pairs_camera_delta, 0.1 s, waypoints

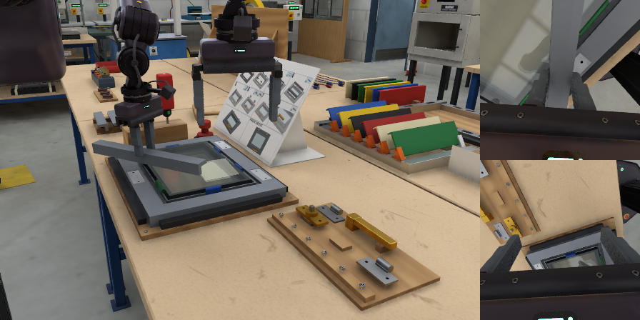R -4 -74 678, 0 93 37, -98 7 -17, 110. L -229 -27 992, 4 93 38, -50 35 -79, 30. Base. Camera 452, 0 -93 -37

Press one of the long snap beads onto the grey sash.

R: position x=+0 y=-1 z=+0 rotation rx=+0.2 ry=-0.1 rz=+0.5 | L: position x=+11 y=+4 z=-11 rotation rx=-0.1 ry=+21.0 rz=+8.2 grip=-12 | base forward=+0 left=-1 turn_left=+0.0
